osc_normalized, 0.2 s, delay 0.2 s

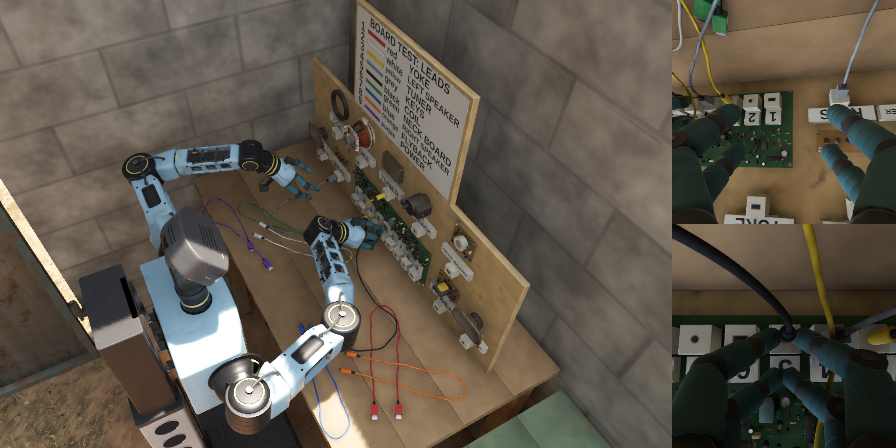R 607 154 81, 85 2 -53, -3 100 0, 8, tips 19 -9 131, 19 15 131, -19 5 131, -19 -7 131. L 493 371 156, 71 -13 -70, 17 99 0, 65, tips 19 40 131, 19 -41 131, -19 -41 131, -19 40 131. Base. Camera 14 -727 1318, 31 59 -75, 89 -46 0

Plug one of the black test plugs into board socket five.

[0.009, 0.000, -0.004, 0.000, 0.000, 0.000, 1.00, 0.000, 0.000, 0.000, 0.000, 0.000, 0.000, 0.000, 0.000, 0.000, 0.000, 0.000, 0.000, 0.000, 0.000, 0.000, 0.000, 0.000, 0.000, -0.17, 0.000, 0.000, 0.000, 0.000, 0.000, 0.000, 0.000, 0.000, 0.000, 0.000, 0.000, 0.000, 0.000, 0.000, 0.000]
